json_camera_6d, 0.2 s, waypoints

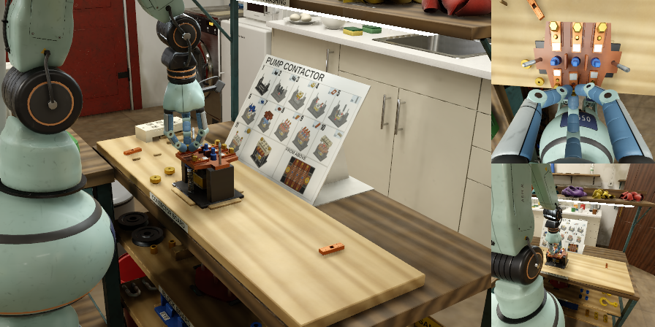R -128 -42 1279, 2 89 46, 7 46 -89, 5, tips 0 -10 146, 10 6 146, -8 5 146. Base. Camera 589, 0 -93 -37
{"arm": {"position": [-0.128, -0.042, 1.279], "rotation": [0.997, -0.055, 0.053, 0.072, 0.458, -0.886], "gripper": 0.005, "thumb": [0.000, -0.010, 0.146], "index": [0.010, 0.006, 0.146], "middle": [-0.008, 0.005, 0.146]}, "base": [0.000, 0.000, 0.000]}

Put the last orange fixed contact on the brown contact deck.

{"arm": {"position": [-0.128, -0.039, 1.280], "rotation": [0.997, -0.077, 0.018, 0.049, 0.422, -0.906], "gripper": 0.012, "thumb": [0.000, 0.009, 0.135], "index": [-0.013, -0.008, 0.129], "middle": [0.014, -0.010, 0.129]}, "base": [0.000, 0.000, 0.000]}
